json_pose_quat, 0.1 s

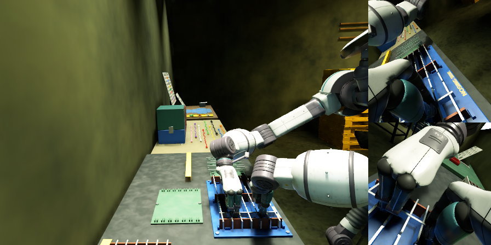R 724 271 41, -1 8 -100, 1 100 8, 0, tips 21 49 152, 26 67 156, 9 56 78. L 625 272 43, -1 -7 -100, 1 100 -7, 0, tips 22 -49 153, 25 -67 155, 9 -56 78. Base. Camera 869 1078 558, 3 -98 -20, -100 -3 -4
{"right": {"position": [0.724, 0.271, 0.041], "rotation": [0.007, -0.006, -0.999, -0.040], "gripper": 0.000, "thumb": [0.021, 0.049, 0.152], "index": [0.026, 0.067, 0.156], "middle": [0.009, 0.056, 0.078]}, "left": {"position": [0.625, 0.272, 0.043], "rotation": [0.006, -0.006, -0.999, 0.034], "gripper": 0.000, "thumb": [0.022, -0.049, 0.153], "index": [0.025, -0.067, 0.155], "middle": [0.009, -0.056, 0.078]}, "base": [0.000, 0.000, 0.000]}

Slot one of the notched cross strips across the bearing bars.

{"right": {"position": [0.724, 0.271, 0.042], "rotation": [0.008, -0.004, -0.999, -0.039], "index": [0.024, 0.067, 0.156]}, "left": {"position": [0.625, 0.271, 0.045], "rotation": [0.006, -0.007, -0.999, 0.034], "thumb": [0.021, -0.048, 0.153], "middle": [0.009, -0.056, 0.079]}}
